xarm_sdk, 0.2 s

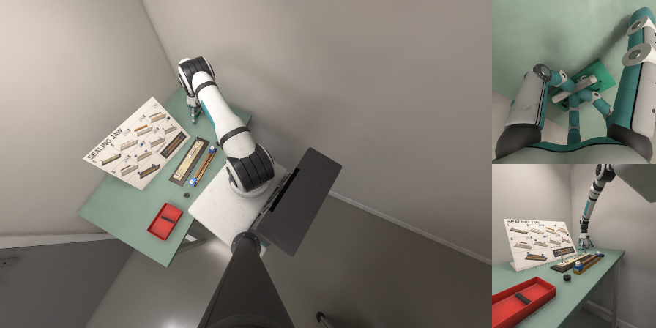R 672 -275 14, 0 0 -100, 99 11 0, 8, tips 0 -12 131, 104 -34 137, 7 11 132, -7 10 132, -105 -34 136. Base. Camera -23 140 927, 21 -29 -93, -81 -59 0
arm.set_servo_cartesian([671.9, -275.4, 13.7, 180.0, 0.1, 96.3])
arm.set_gripper_position(46)
arm.move_thumb(0.0, -11.7, 130.7)
arm.move_index(103.8, -33.9, 136.5)
arm.move_middle(6.8, 10.5, 131.8)
arm.move_ring(-7.1, 10.3, 131.8)
arm.move_little(-104.7, -34.0, 136.3)
base.move(0.0, 0.0, 0.0)

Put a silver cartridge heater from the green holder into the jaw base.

arm.set_servo_cartesian([670.6, -272.7, 27.5, 179.9, 0.1, 96.3])
arm.set_gripper_position(0)
arm.move_thumb(0.0, -0.9, 122.4)
arm.move_index(97.8, -31.9, 140.5)
arm.move_middle(0.9, 0.4, 123.4)
arm.move_ring(-1.1, 0.2, 123.5)
arm.move_little(-98.7, -32.0, 140.3)
base.move(-0.1, 0.0, 0.0)
